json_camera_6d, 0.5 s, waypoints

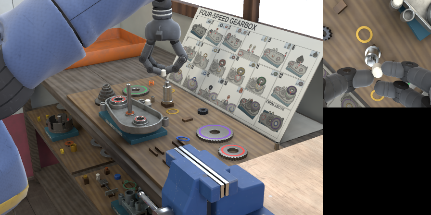R 7 -113 1435, 3 91 41, -98 -5 20, 4, tips 0 -16 159, 15 15 161, -15 7 159. Base. Camera 597, -2 -92 -40
{"arm": {"position": [0.007, -0.113, 1.435], "rotation": [-0.201, 0.405, -0.892, -0.979, -0.053, 0.196], "gripper": 0.004, "thumb": [0.000, -0.016, 0.159], "index": [0.015, 0.015, 0.161], "middle": [-0.015, 0.007, 0.159]}, "base": [0.000, 0.000, 0.000]}

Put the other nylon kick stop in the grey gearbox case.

{"arm": {"position": [-0.061, -0.050, 1.383], "rotation": [-0.028, 0.399, -0.917, -0.999, 0.012, 0.036], "gripper": 0.000, "thumb": [0.000, -0.012, 0.157], "index": [0.015, 0.010, 0.159], "middle": [-0.015, 0.007, 0.159]}, "base": [0.000, 0.000, 0.000]}
